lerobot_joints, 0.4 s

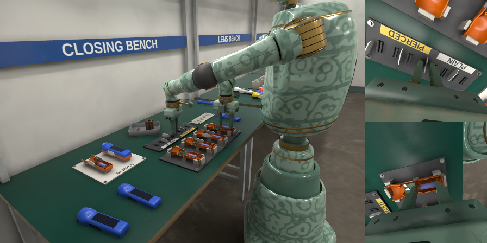R joints 67 15 -96 112 92 -108 65, 313 -6 49, -1 0 -100, -93 37 1, 45. L joints 78 8 -95 57 103 -88 69, 555 57 35, -1 0 -100, 15 99 0, 18. Torso joints 319. Base. Camera 248 1013 452, 25 -90 -35, -97 -25 -5
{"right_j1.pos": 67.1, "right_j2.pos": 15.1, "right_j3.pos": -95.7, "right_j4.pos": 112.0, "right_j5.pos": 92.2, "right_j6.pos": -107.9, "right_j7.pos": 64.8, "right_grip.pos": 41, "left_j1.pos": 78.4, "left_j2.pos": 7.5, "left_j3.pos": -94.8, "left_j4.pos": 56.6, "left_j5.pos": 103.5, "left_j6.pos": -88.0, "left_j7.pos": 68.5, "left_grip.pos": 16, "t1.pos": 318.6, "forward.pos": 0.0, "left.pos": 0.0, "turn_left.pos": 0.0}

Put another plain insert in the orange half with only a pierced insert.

{"right_j1.pos": 66.6, "right_j2.pos": 14.9, "right_j3.pos": -96.1, "right_j4.pos": 111.4, "right_j5.pos": 91.3, "right_j6.pos": -107.6, "right_j7.pos": 64.6, "right_grip.pos": 55, "left_j1.pos": 77.8, "left_j2.pos": 7.2, "left_j3.pos": -94.7, "left_j4.pos": 55.6, "left_j5.pos": 102.9, "left_j6.pos": -87.3, "left_j7.pos": 67.7, "left_grip.pos": 16, "t1.pos": 318.6, "forward.pos": 0.1, "left.pos": 0.0, "turn_left.pos": 0.0}
